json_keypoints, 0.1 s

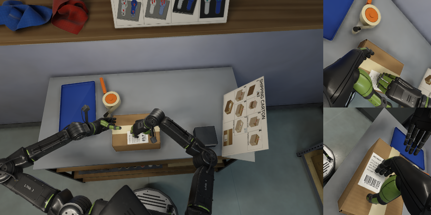R 453 72 135, 3 -15 -99, -21 96 -15, 61, tips 15 7 124, 21 82 125, 4 85 125, -13 87 122, -26 83 111. L 459 201 229, 26 -89 -39, -51 -46 72, 96, tips 15 26 115, 21 -120 115, 4 -121 116, -12 -121 113, -28 -116 93. Base. Camera 105 -84 1237, 43 7 -90, 18 -98 1
{"right": {"points": [449.4, 90.2, 253.5, 462.0, 32.9, 141.2, 444.7, 111.5, 128.7], "thumb": [14.8, 7.1, 124.4], "index": [20.6, 82.4, 125.2], "middle": [3.7, 84.7, 124.9], "ring": [-13.0, 86.9, 121.7], "little": [-26.2, 82.7, 110.8]}, "left": {"points": [428.3, 307.2, 275.3, 429.1, 174.0, 271.0, 488.8, 227.5, 187.2], "thumb": [15.3, 26.4, 114.8], "index": [21.0, -120.2, 115.3], "middle": [3.9, -120.5, 116.2], "ring": [-12.1, -121.0, 113.0], "little": [-27.9, -116.0, 93.3]}, "base": [0.0, 0.0, 0.000]}

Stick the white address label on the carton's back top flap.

{"right": {"points": [442.0, 119.7, 249.3, 455.3, 59.2, 137.8, 436.9, 142.7, 123.9], "thumb": [14.8, 7.0, 124.3], "index": [20.6, 90.4, 125.2], "middle": [4.7, 87.7, 125.9], "ring": [-12.9, 86.3, 122.1], "little": [-26.4, 85.8, 109.6]}, "left": {"points": [428.3, 307.1, 275.5, 429.0, 173.9, 270.9, 488.8, 227.6, 187.2], "thumb": [15.0, 27.4, 114.6], "index": [21.1, -121.0, 114.9], "middle": [3.9, -120.9, 116.5], "ring": [-12.5, -121.4, 112.5], "little": [-28.3, -117.8, 92.2]}}
